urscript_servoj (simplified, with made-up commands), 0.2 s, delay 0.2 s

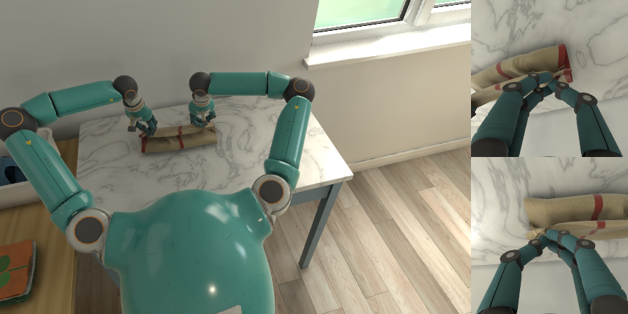R joints 141 65 -86 111 96 -83 -15, 529 -101 953, 33 1 -95, -2 100 0, 0, tips 0 -9 146, 12 3 146, -12 4 148. L joints 153 65 -104 106 -69 71 134, 526 98 954, 22 -10 -97, 40 92 0, 0, tips 0 6 145, 12 -5 146, -12 1 146. Torso joints 330. Base. Camera -365 -31 1748, 65 -14 -75, -22 -98 0
right: servoj([2.4619, 1.1287, -1.5003, 1.9314, 1.6808, -1.4555, -0.2560])
right: rq_move(255)
right: set_thumb([0.000, -0.009, 0.146])
right: set_index([0.012, 0.003, 0.146])
right: set_middle([-0.012, 0.004, 0.148])
left: servoj([2.6771, 1.1336, -1.8103, 1.8545, -1.2059, 1.2459, 2.3415])
left: rq_move(255)
left: set_thumb([0.000, 0.006, 0.145])
left: set_index([0.012, -0.005, 0.146])
left: set_middle([-0.012, 0.001, 0.146])
set_torso([0.330])
set_base([0.000, 0.000, 0.0000])

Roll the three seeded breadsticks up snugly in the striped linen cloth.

right: servoj([2.4471, 1.1545, -1.5004, 2.0700, 1.6377, -1.4395, -0.1434])
right: set_thumb([0.000, 0.000, 0.142])
right: set_index([0.012, -0.001, 0.144])
right: set_middle([-0.012, -0.005, 0.144])
left: servoj([2.6718, 1.1690, -1.8136, 1.9820, -1.2505, 1.2035, 2.4050])
left: set_thumb([0.000, -0.001, 0.142])
left: set_index([0.012, 0.000, 0.144])
left: set_middle([-0.012, 0.006, 0.144])
